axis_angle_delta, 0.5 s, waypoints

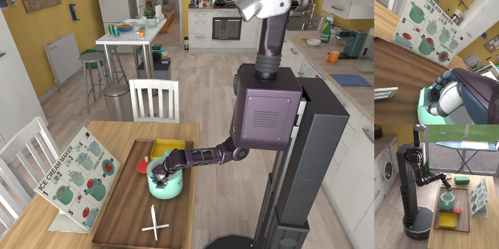R 412 -28 153, 0 0 -100, 91 -42 0, 33, tips 12 16 104, 20 62 105, 5 62 105, -8 34 55, -18 33 49. Base. Camera 164 677 956, 14 -82 -56, -99 -16 -2

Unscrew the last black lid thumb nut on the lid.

position: 0.0 0.0 -0.2; gripper: 2.1; thumb: 0.0 0.8 0.0; index: 0.1 -0.3 0.0; middle: 0.0 -0.7 0.0; ring: 0.0 0.0 0.0; little: 0.0 0.0 -0.1
base: 0.0 0.0 0.0
